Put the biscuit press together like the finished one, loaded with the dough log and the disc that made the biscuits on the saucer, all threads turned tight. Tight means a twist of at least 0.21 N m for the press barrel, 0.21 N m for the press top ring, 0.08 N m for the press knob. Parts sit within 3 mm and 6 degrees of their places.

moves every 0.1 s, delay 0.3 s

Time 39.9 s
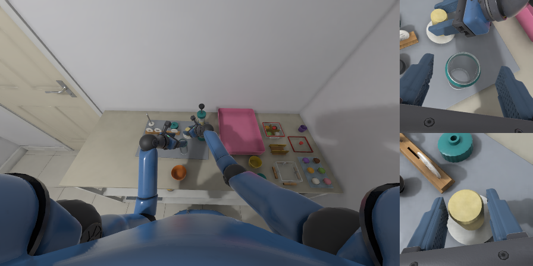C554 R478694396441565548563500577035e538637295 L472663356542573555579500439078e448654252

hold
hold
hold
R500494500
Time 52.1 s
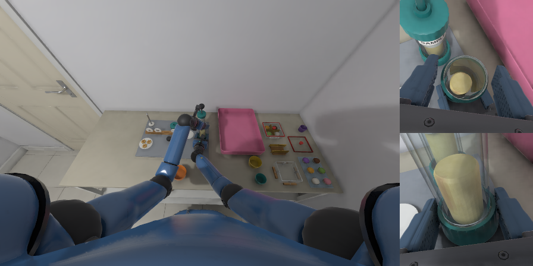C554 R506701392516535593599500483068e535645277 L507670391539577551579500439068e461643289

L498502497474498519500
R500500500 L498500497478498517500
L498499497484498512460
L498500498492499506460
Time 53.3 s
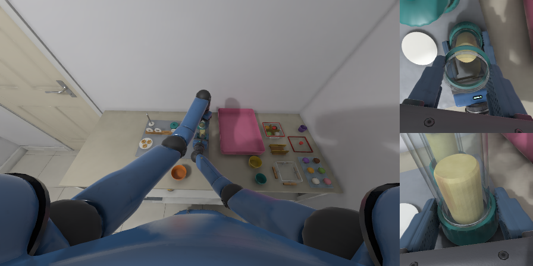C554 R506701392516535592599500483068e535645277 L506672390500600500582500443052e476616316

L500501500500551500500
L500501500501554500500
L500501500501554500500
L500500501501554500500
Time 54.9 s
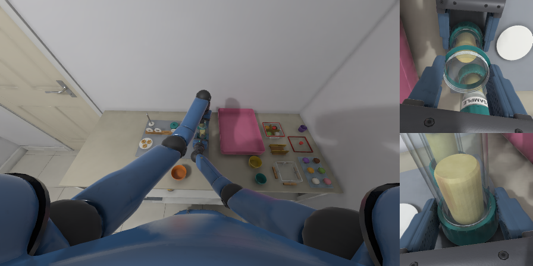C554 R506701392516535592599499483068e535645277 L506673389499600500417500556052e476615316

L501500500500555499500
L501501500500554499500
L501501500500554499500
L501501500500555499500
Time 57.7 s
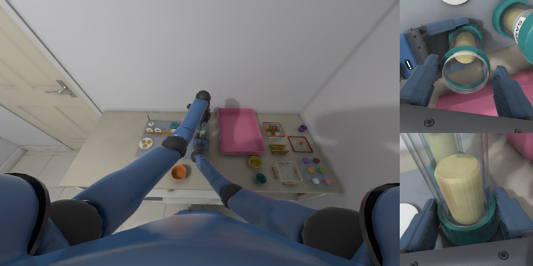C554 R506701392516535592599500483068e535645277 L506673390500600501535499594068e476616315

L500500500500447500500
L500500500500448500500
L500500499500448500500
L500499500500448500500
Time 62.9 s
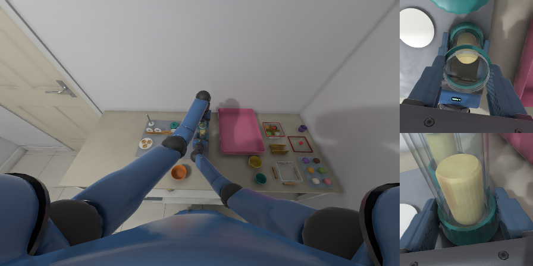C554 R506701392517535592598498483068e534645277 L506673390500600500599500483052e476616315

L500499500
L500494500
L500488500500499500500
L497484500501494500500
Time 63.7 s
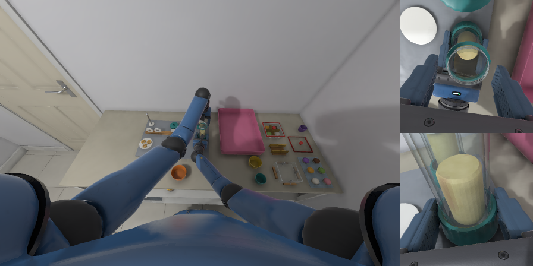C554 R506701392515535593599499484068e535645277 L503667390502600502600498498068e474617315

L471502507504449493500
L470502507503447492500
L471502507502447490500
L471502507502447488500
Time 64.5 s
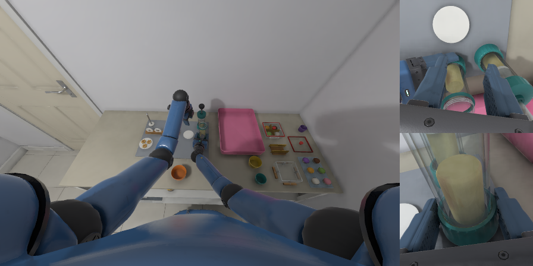C554 R506701392515535593599499484068e535645277 L480668396511597520510479597046e459630308

L470501507499448483500
L470501507499449482500
L470502507498450481500
L470502508498450479500
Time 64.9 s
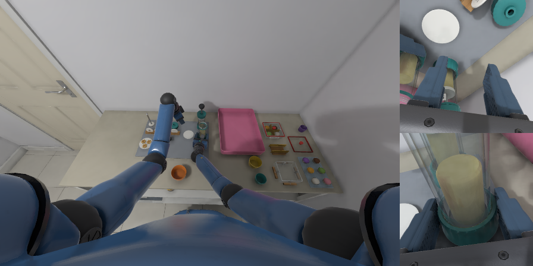C554 R506701392515535593599499484068e535645277 L465669399515594531426490566046e452633304

L470502507498450478500
L469501507498451477500
L469500507498451476500
L469501507497452475500
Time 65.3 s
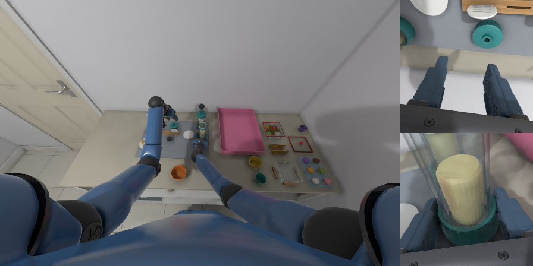C554 R506701392515535593599499484068e535645277 L453669402517590540402517505046e446636301

L470501507498452474500
L469501507498453473500
L469501507498454471500
L469501508499454470500
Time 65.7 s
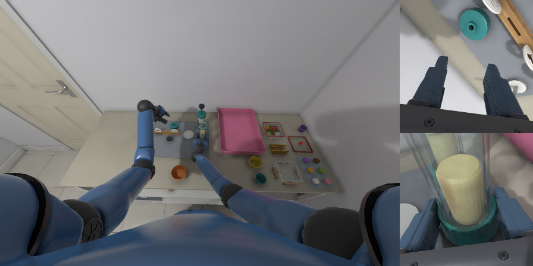C554 R506701392515535593599499484068e535645277 L437670406517584551445552434046e440637299

L469501507499455469500
L468501507499457468500
L469501507499458467500
L469501507500458465500
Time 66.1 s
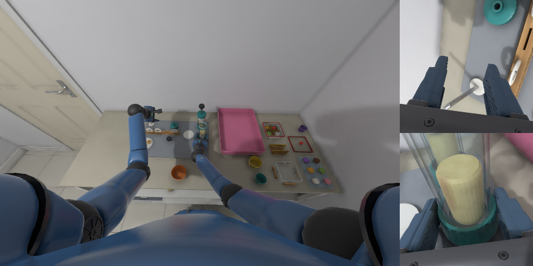C554 R506701392515535593599499484068e535645277 L425670408516578560516558420046e435638297

L470500507500460465500
L473500505500466468500
L478500504500473473500
L485500504501482481500
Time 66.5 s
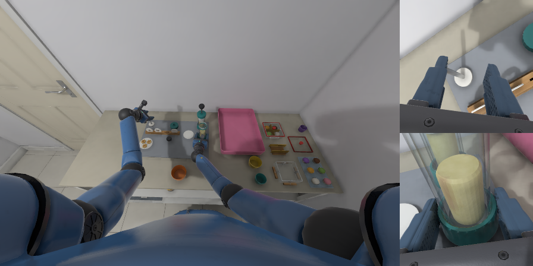C554 R506701392515535593599499484068e535645277 L411671412514570570583529453046e430637296

L491499503501489489500
L496500501500495495500
hold
hold
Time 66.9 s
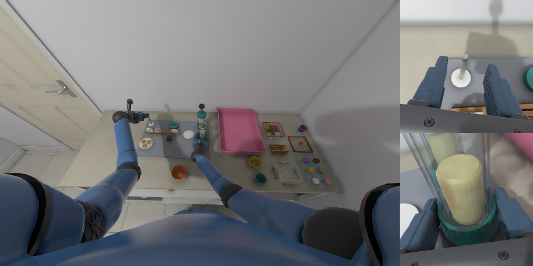C554 R506701392515535593599499484068e535645277 L404671413514565574598500482046e427637296

hold
hold
hold
L501500500
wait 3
L501503502500499500500
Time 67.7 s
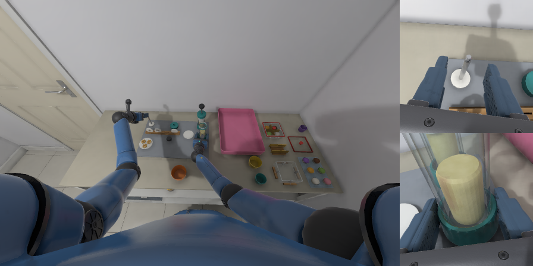C554 R506701392515535593599499484068e535645277 L404671413514565574598500482046e427637296

L502506505
L503511508
L504516511500499500478
L503517511
L502515509
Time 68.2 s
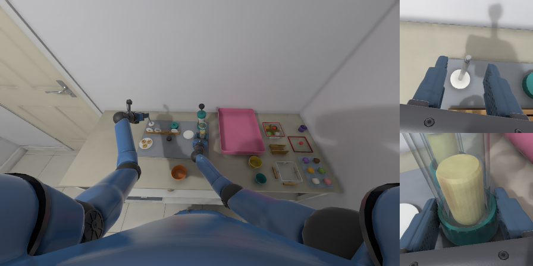C554 R506701392515535593599499484068e535645277 L404673415513565575599500483046e427636298

L501513507
L501509505
hold
hold
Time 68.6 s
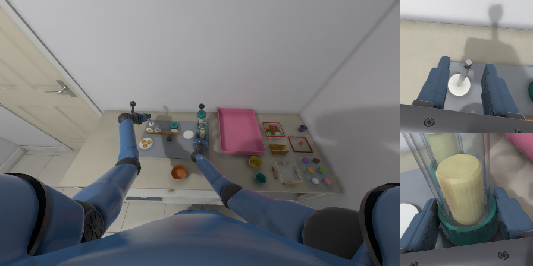C554 R506701392516535593599499484068e535645277 L405680419512565575599500484026e427632302

L500499500499500500476
L500500500
hold
hold
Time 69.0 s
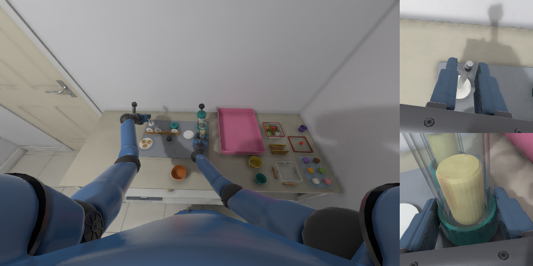C554 R506701392515535593599499484068e535645277 L405682420512566575599500484017e426632303

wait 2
L500494500
L501487500
L503477499501501500500
L509471496500502500500
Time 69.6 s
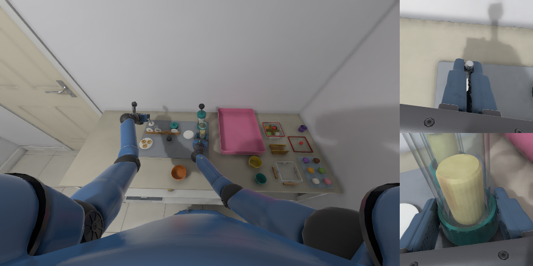C554 R506701392515535593599499484068e535645277 L406682420512566574599500484009e427632303

L523473489500504500500
L537478482500507500500
L547480477500509500500
L552479475500510500500
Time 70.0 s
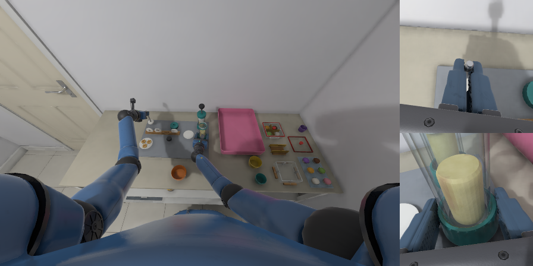C554 R506701392516534593599499484068e535645277 L409671419514566574598500482009e429635299

L554480475500510500500
L554480475500510500500
L554480474499511500500
L554480474499512500500
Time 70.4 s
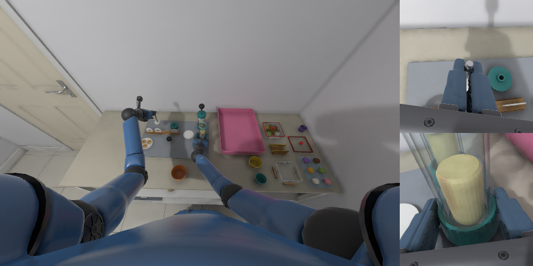C554 R506701392515534593599499484068e535645277 L429662408523566571595500469009e437642290

L554480474500512499500
L554479474500512499500
L554479474500513500500
L552480474500512500500
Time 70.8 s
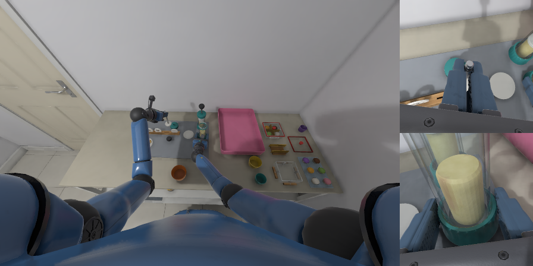C554 R506701392515534593599499484068e535645277 L453653397534567566589501454009e444646284

L546483477500511499500
L538486482500509499500
L526490488501506499500
L516494493501504499500
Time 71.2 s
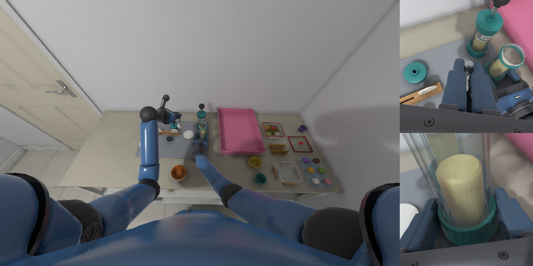C554 R506701392515534593599499484068e535645277 L478643384546567558578500438009e449647282

L507497497
hold
hold
L500500500
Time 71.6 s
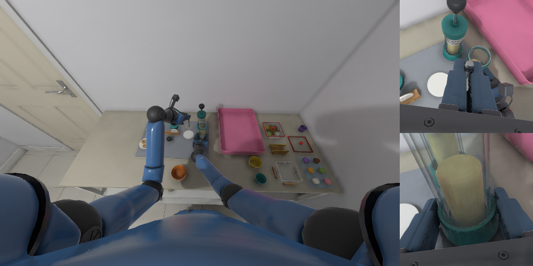C554 R506701392515534593599499484068e535645277 L486640380551566556574500433009e451647282

L501500500
L505500502
L511500505
L519501509
L526501513
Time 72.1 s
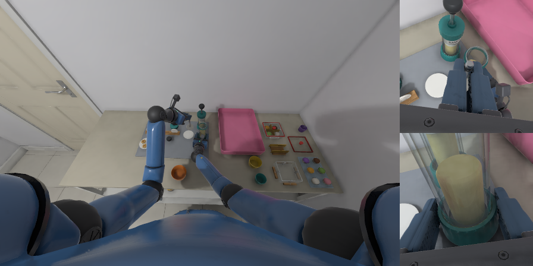C554 R506701392515534593599499484068e535645277 L487641380551566556574500433009e451647282

L530502514
L530502514501500500500
L526502512
L519503509
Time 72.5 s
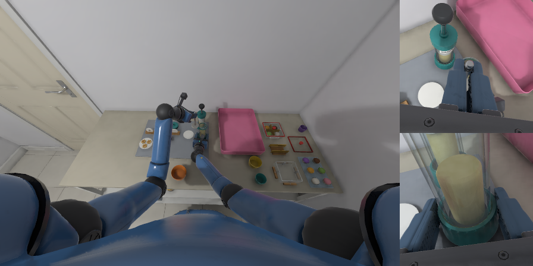C554 R506701392515535593599499484068e535645277 L498641386551566556574500433009e455645286

L510507504
L504509501
L501511500
L500513500
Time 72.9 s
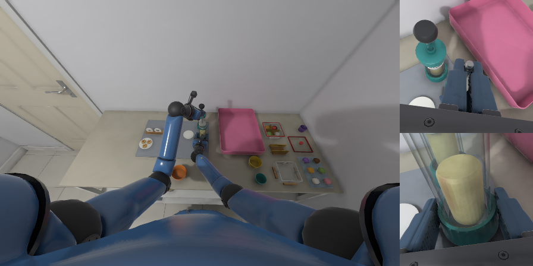C554 R506701392515535593599499484068e535645277 L507644390551565556574501433009e459643289

L499518500
L500524500
L500526500
L500524500
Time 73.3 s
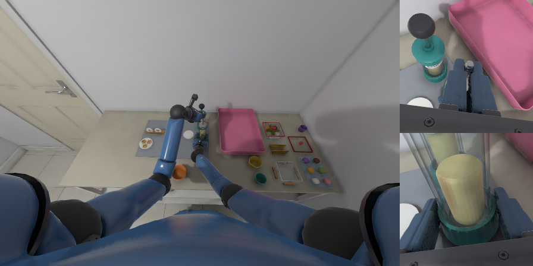C554 R506701392515535593599499484068e535645277 L507651390551565556574501433009e458644287

L500518500
L500512500
L500508500
L501506500
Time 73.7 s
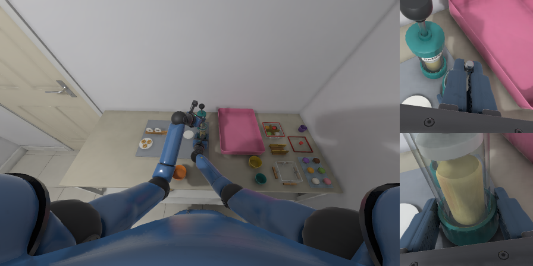C554 R506701392516535593599499484068e535645277 L507659390551565556574501433009e458646283

hold
hold
L500501500
hold
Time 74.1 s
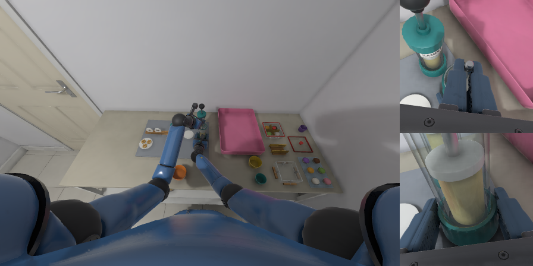C554 R506701392516534593599499484068e535645277 L507662390551565556574501433009e457646283

L500500501500500500515
hold
hold
L500500500
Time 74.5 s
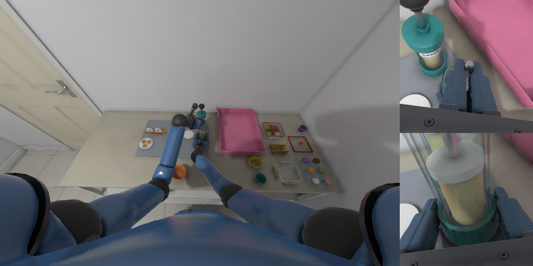C554 R506701392515534593599499484068e535645277 L507662390551565556574501433009e457646283

L500499499
L499495498
L497490497
L493485496
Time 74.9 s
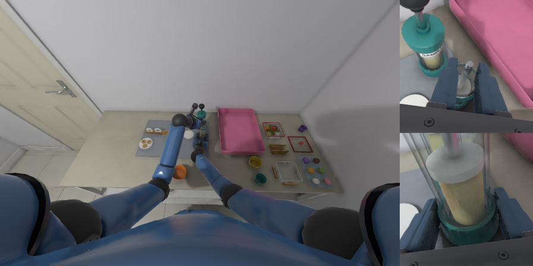C554 R506701392515534593599499484068e535645277 L507662390551565556574501433024e457646283

L489483496499499501540
L483493501498497501540
L476506508497495502540
L468519514495493503540
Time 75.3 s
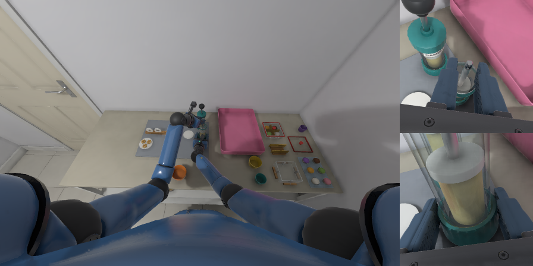C554 R506701392515534593599499484068e535645277 L504656388550566556574501433024e457646283

L462526518494491504540
L457530521494489504526
L455532522494489504500
L454532522494489504500
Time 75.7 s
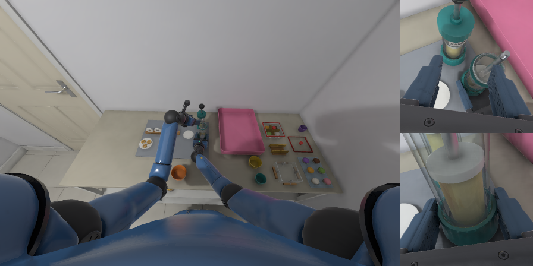C554 R506701392516534593599499484068e535645277 L490663394541572556581500441072e454645285

L454531522493489504500
L456531521493490504500
L457530520494490503500
L463526517495491503500
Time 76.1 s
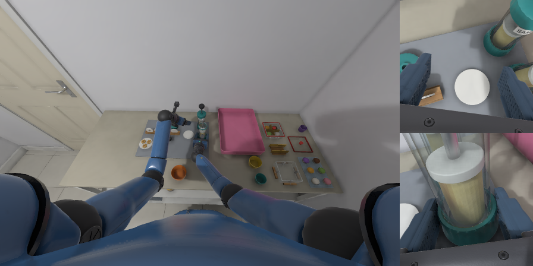C554 R506701392516535593599499484068e535645277 L470677403528579554590499456084e450642293

L470520513496493503500
L480514509497495502500
L488508506498496501500
L495503503
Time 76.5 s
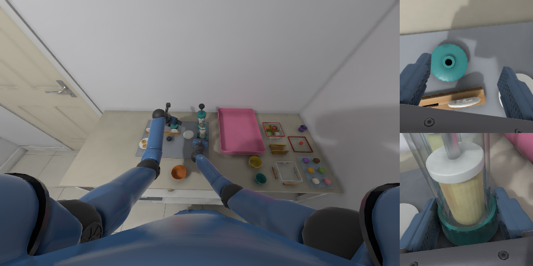C554 R506701392516535593599499484068e535645277 L453689411517585550595500468084e446636302

hold
hold
L501503501
L502508503
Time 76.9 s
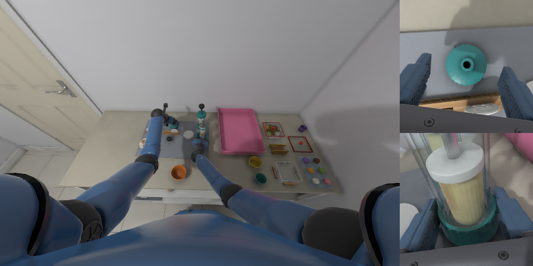C554 R506701392516535593599499484068e535645277 L450691413515586549596500471084e445634304

L504514506
L505519507500500500493
L504520507
L502518506
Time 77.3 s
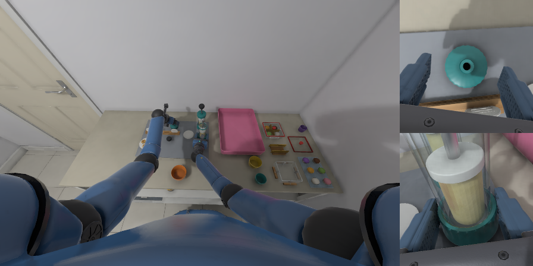C554 R506701392516535593599499484068e535645277 L451696415515586549596500471084e445632306

L501514505
L501510504
hold
hold
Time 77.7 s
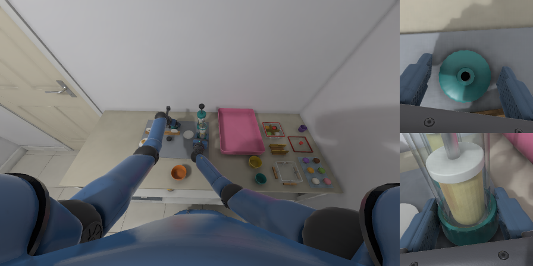C554 R506701392516535593599499484068e535645277 L452704417515586549596500471077e446626313

hold
L500500500500500500460
L500500500500500500460
L500500500500500500460
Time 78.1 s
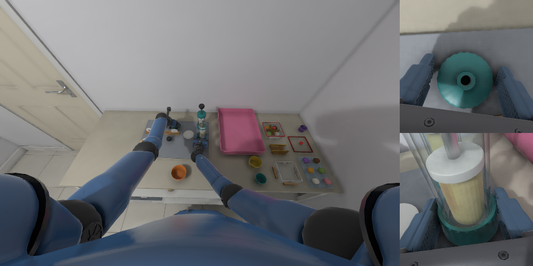C554 R506701392516535593599499484068e535645277 L452704417515586549596500471077e446624314

hold
L500500500500500500460
L500500500500500500490
L500500500500500500490
L500500500500500500490
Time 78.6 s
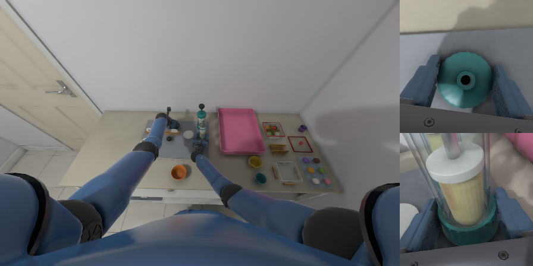C554 R506701392516535593599499484068e535645277 L452704417515586549596500471063e446624314

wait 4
L500494500
L501486500
L503475498500501500500
L508466495500503500500
L520462488500506500500
L531460481500508500500
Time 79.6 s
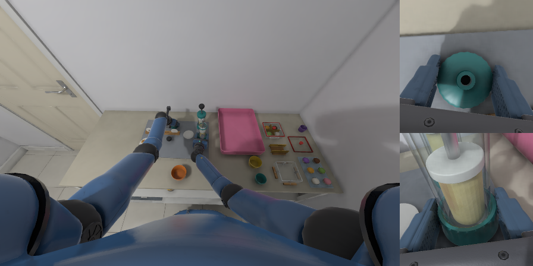C554 R506701392516535593599499484068e535645277 L452700417515586549596500471063e446628311

L537459477499510500500
L539458476499512500500
L540459476500512500500
L540459475500512500500
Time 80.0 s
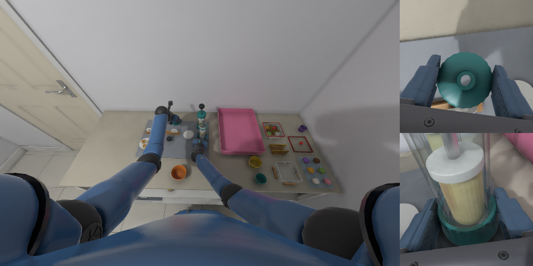C554 R506701392516534593599499484068e535645277 L462683411519586548592500462063e450635302

L540459475499512500500
L539460476499512500500
L534465480499511499500
L528471483500509499500
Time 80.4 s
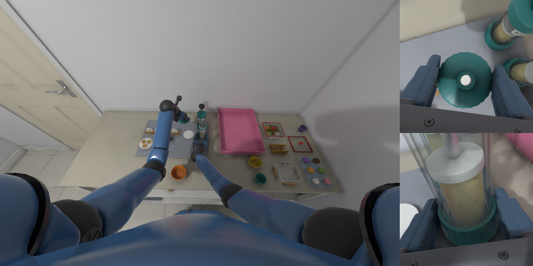C554 R506701392515534593599499484068e535645277 L481662398528586543583501444063e455638298

L520480489500506500500
L512488494500504500500
L506494497
hold
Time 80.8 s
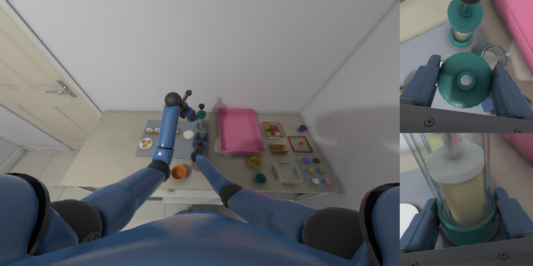C554 R506701392515534593599499484068e535645277 L493649391533586539575501434063e459637299

hold
hold
hold
L506501501
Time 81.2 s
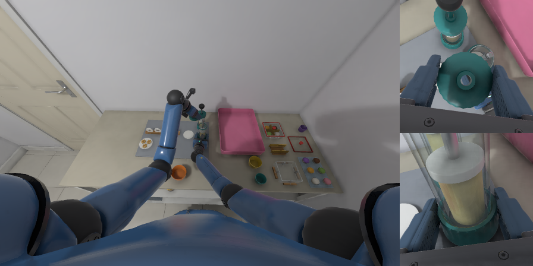C554 R506701392515534593599499484068e535645277 L495647390534586538574500433063e460636299

L514502502
L524503503
L530504503500500499500
L523507503
L513511502
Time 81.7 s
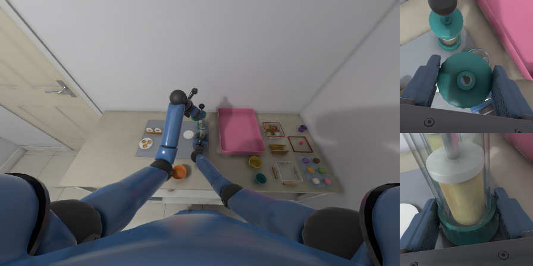C554 R506701392516534593599499484068e535645277 L501648391535586538574500433063e462635300

L506514500
L501516499
L500518500
L500521500
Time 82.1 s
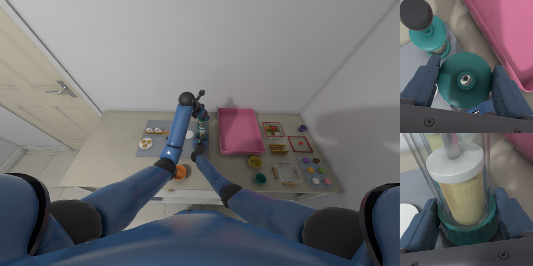C554 R506701392515535593599499484068e535645277 L508653391535586538574500433063e465635299

L500525500
L500525501
L500519501
L500513500
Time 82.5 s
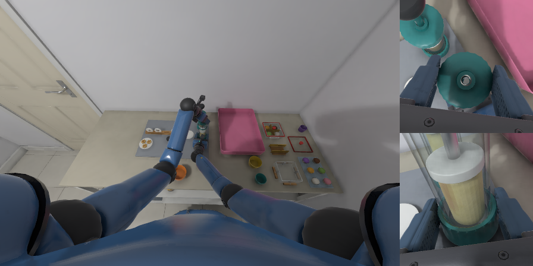C554 R506701392516535593599499484068e535645277 L508664391535586538574500433063e464637297

L500509499
L500506500
L500503500
hold
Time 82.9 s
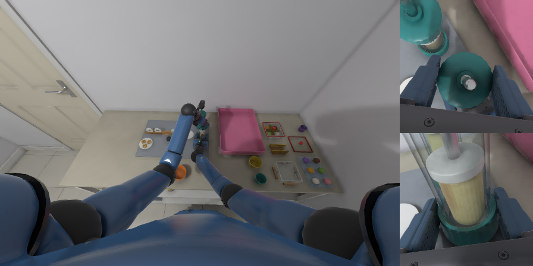C554 R506701392516535593599499484068e535645277 L508670391535585538574500433063e464638295

hold
L501502500499500500513
hold
hold
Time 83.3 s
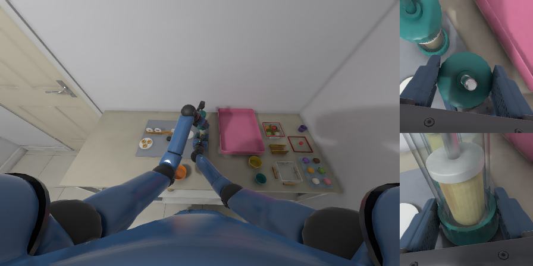C554 R506701392516534593599499484068e535645277 L508670392535585538574500433063e464639295

hold
L500499500499500500500
L499500500495499504500
L498502499489497508500
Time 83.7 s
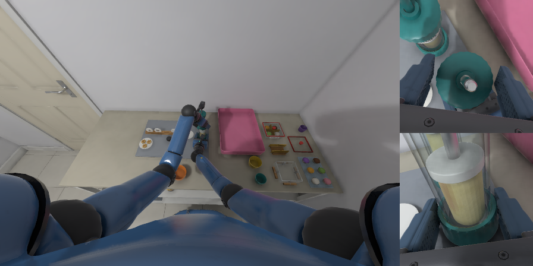C554 R506701392516534593599499484068e535645277 L508671391535586538574500433076e464638295

L497503497482494514500
L496503496477492518500
L497500496478493517500
L497499497484495514460
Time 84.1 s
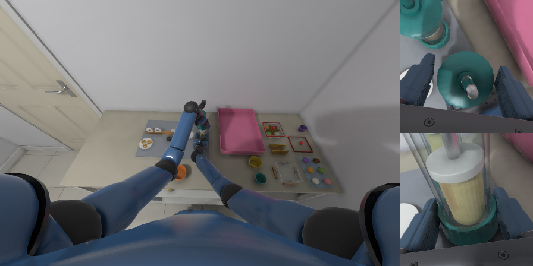C554 R506701392516535593599499484068e535645277 L507672391522594524577498437076e468632303

L498499498491497509460
L499500498496499504460
L499500499499500501460
L499500500500500500490
